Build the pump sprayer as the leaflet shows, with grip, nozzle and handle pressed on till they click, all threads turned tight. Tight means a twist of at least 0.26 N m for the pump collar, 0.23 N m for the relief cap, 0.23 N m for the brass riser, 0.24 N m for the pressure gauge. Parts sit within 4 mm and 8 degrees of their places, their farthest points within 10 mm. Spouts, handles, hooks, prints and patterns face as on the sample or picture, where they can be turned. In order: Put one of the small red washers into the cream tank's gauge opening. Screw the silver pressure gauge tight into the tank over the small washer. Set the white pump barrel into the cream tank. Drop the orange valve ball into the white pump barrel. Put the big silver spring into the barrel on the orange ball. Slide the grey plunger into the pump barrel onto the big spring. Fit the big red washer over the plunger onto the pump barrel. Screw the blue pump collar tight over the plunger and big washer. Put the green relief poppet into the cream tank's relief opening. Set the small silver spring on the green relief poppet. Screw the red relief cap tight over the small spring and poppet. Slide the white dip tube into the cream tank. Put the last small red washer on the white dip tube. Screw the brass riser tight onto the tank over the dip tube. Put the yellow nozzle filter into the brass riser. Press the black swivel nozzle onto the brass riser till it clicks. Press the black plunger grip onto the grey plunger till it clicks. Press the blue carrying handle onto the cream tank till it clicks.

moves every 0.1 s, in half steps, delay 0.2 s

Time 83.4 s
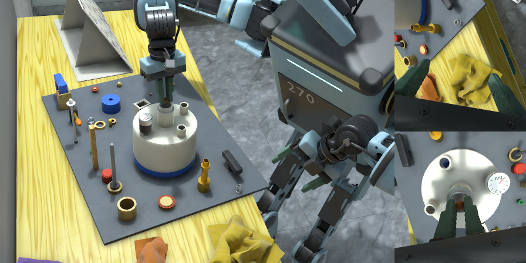C542 R492720523508598484413499450013e481677608 L568724465453585524575553460090e656689407

R502508500
R500508500
R500506500
R500506502
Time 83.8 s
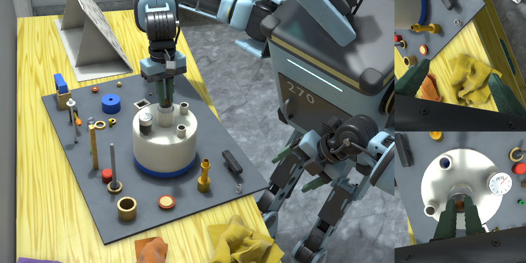C542 R492721523508598484413499450013e481678608 L568724465453585524575553460090e656689407

R500506502
hold
hold
hold
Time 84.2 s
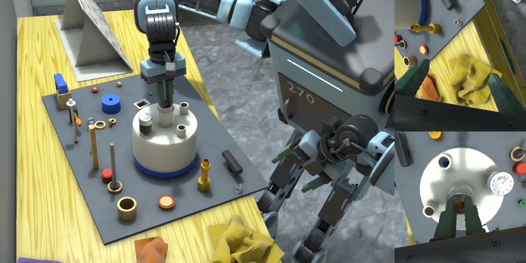C542 R492722523508598484413499450013e481678609 L568724465453585524575553460090e656689407

R502500498500500500510
R502500498500500500509
R500500500
Re500490500
R500490500
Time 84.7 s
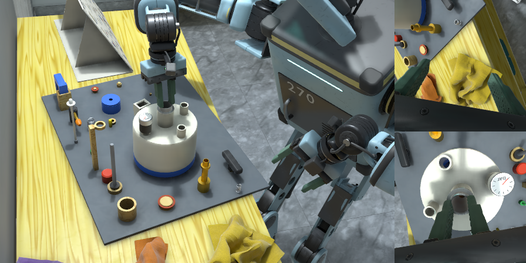C542 R492722523508598484413499450022e481678609 L568724465453585524575553460090e656689407

R500472500
R485464507502510500500
R458470518504528500500
R435492528506544503500
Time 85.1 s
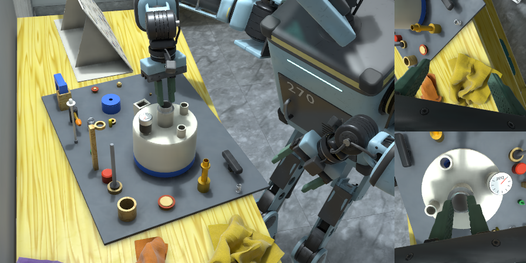C542 R492719523508598484413499450022e481676609 L568724465453585524575553460090e656689407

R420520536508556503500
R415542542508562501521
R415550542508560501500
R418552540508558501500
